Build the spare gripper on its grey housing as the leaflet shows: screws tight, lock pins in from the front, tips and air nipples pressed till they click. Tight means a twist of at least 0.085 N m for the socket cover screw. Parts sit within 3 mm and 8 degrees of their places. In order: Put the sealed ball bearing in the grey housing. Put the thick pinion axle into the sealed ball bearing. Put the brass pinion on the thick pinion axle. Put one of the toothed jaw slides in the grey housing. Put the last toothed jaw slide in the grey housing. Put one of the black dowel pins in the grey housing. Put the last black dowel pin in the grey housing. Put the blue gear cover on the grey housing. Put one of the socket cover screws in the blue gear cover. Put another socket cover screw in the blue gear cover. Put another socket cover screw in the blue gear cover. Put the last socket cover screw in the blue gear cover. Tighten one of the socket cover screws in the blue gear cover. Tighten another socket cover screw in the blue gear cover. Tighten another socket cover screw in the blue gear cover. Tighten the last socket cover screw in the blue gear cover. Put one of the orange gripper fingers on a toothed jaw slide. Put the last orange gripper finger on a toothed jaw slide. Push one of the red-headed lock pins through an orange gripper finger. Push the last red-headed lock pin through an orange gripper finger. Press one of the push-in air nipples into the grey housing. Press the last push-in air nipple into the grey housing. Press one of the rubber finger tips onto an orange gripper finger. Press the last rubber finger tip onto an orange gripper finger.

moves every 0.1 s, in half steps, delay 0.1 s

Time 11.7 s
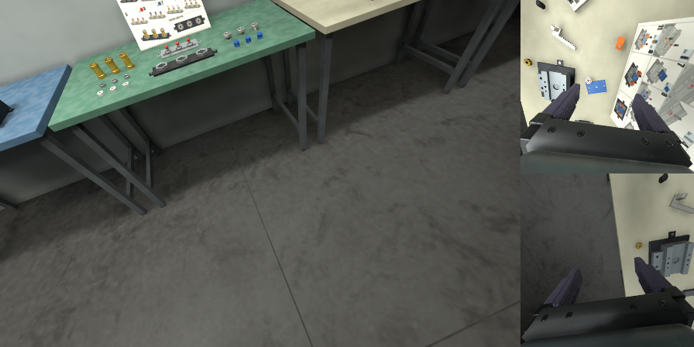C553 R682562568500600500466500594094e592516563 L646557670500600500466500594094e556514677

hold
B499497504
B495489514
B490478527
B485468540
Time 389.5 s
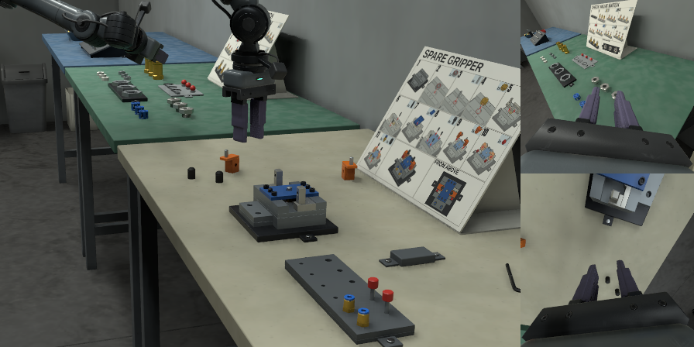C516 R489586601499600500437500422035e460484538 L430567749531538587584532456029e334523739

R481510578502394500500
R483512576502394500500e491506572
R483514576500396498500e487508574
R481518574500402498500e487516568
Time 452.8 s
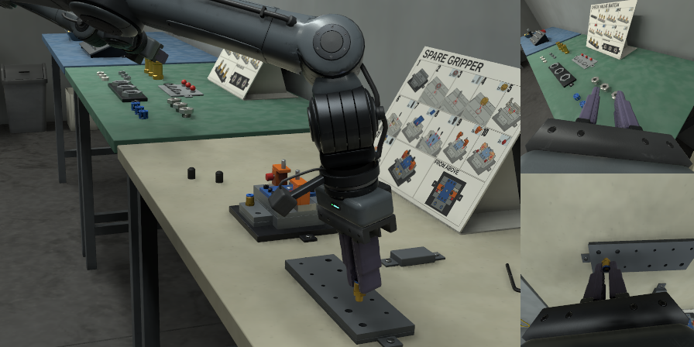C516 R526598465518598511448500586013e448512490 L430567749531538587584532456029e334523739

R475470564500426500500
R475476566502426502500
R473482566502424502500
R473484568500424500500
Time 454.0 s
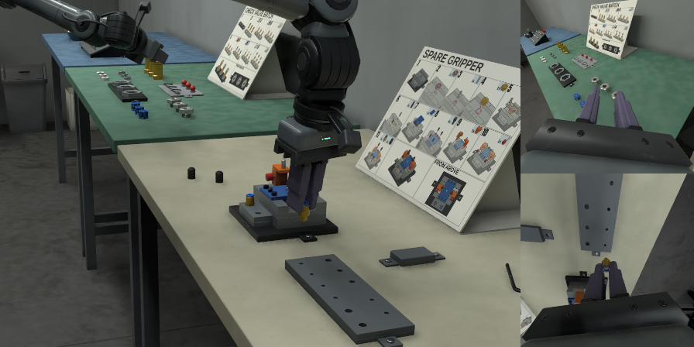C516 R508588508487598516423500436013e446496489 L430567749531538587584532456029e334523739

R473502566502426502500
R473504568500426500500
R473508568500426500500
R475510568500426500500
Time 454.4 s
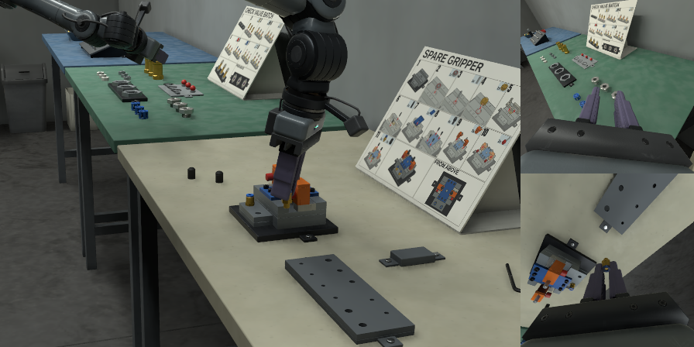C516 R502589523480598506470500405013e450493495 L430567749531538587584532456029e334523739

R475514568500426500500e521482546
R475516566500426500500
R477520562502432500500
R479524556500440500500e516510536
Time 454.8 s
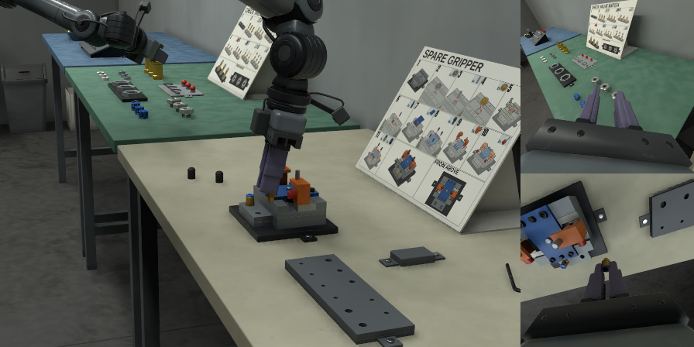C516 R496592538480598494526500403013e455489505 L430567749531538587584532456029e334523739

R483524548500454500500e514516530
R486524540500470500500
R492522526500486500500
R496518516
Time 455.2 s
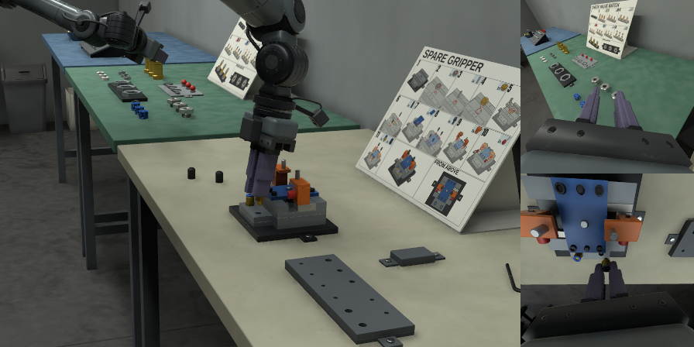C516 R493598548482598488554500416013e458491512 L430567749531538587584532456029e334523739

R498512508
hold
hold
hold
hold
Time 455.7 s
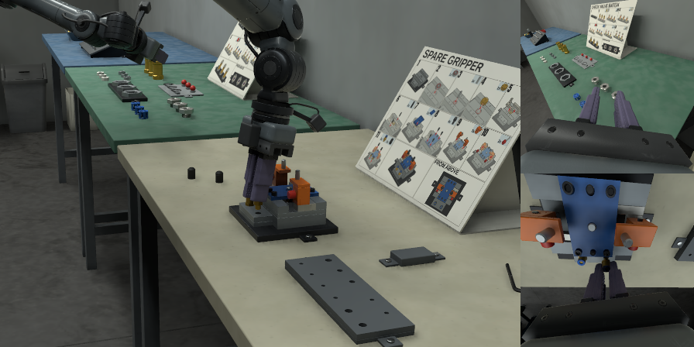C516 R492600549482598488554500416013e459493514 L430567749531538587584532456029e334523739

R500504500
R498510500500502500500
R498510500500504500500
R500508500500508500500
R500504500500512500500
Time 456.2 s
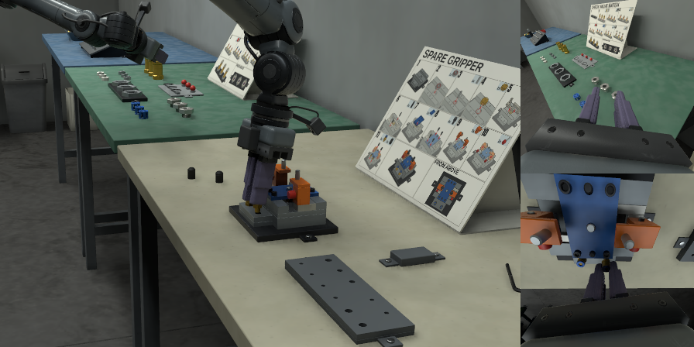C516 R492601549482598489553500415013e459494514 L430567749531538587584532456029e334523739

R500502500500514500500
R498502500500516500500
R498500502500516500500
R498500502500516500500
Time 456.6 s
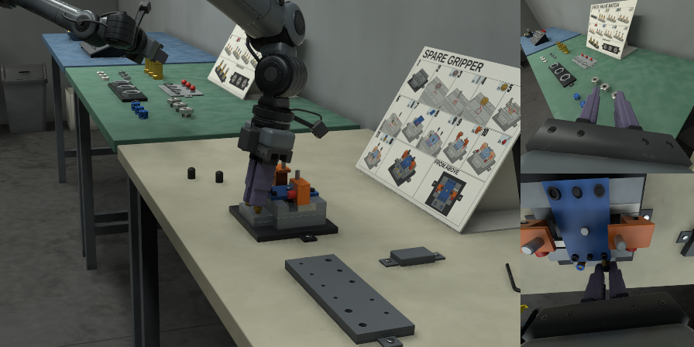C516 R492602550481598491543500410013e459495513 L430567749531538587584532456029e334523739

R498502500500514500500
R500504500500512500500
R500508500500508500500
R498506500500504500500
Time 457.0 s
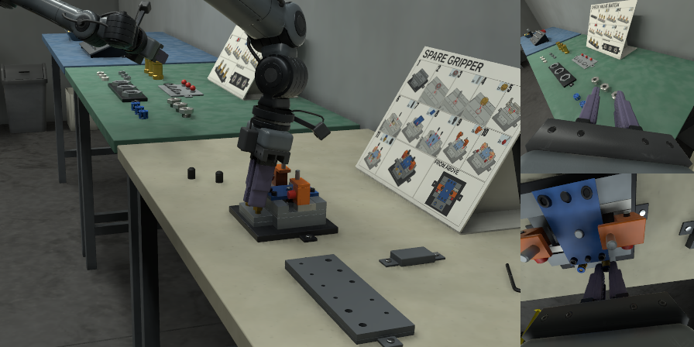C516 R492602550481598493533500406013e458496512 L430567749531538587584532456029e334523739

hold
hold
R500502500
R500506500500502502500
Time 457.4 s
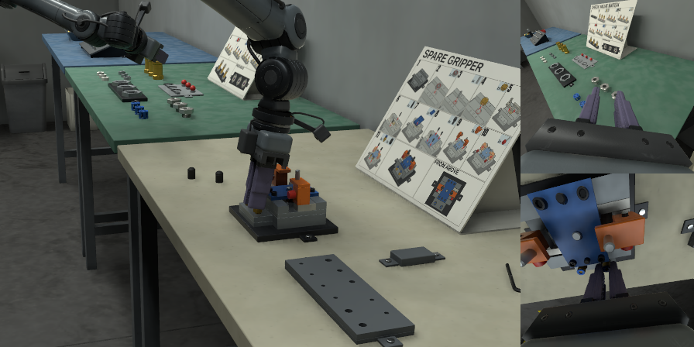C516 R492603550481598493532500405013e458497512 L430567749531538587584532456029e334523739

R498512500
R496518502
R494524502
R492528502
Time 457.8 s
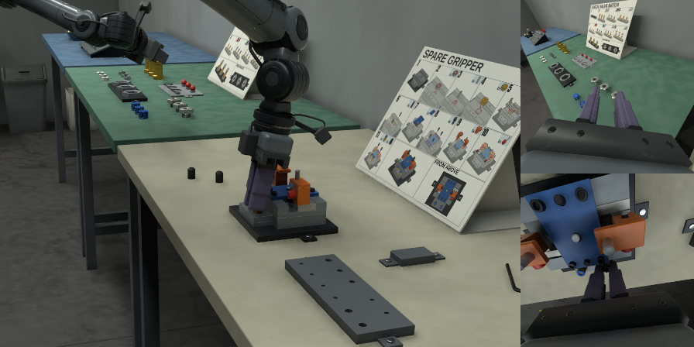C516 R492604550480598493531500405014e459497512 L430567749531538587584532456029e334523739

R492526500
R492522500
R494514500
R494508500
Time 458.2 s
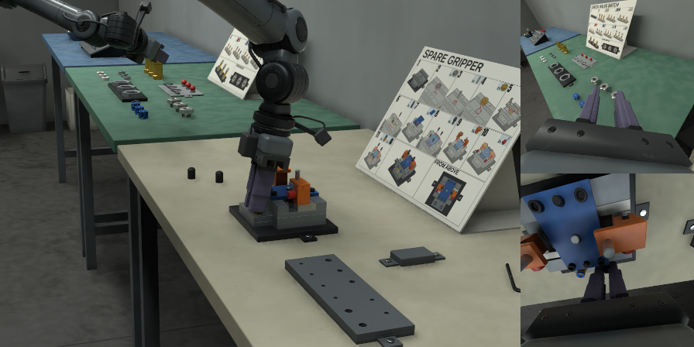C516 R492604550480598493531500405013e459498512 L430567749531538587584531456029e334523739

R496500500
R498494500
R498492500
hold
